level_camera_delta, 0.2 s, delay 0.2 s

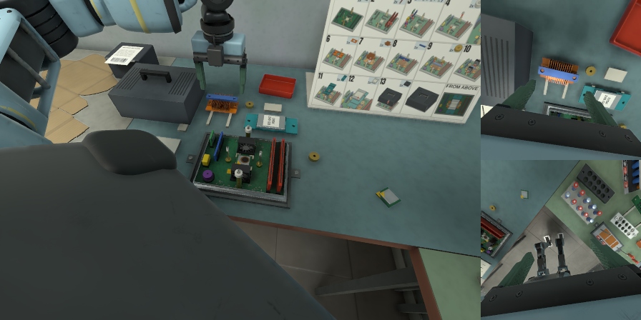R 306 83 -28, 0 100 0, 73 0 -69, 110. L -47 310 467, 0 100 0, 99 0 -17, 94. Base. Head 43 54. Camera 399, 0 81 59, 100 0 0

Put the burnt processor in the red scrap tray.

L528490416500500501488 B500500500
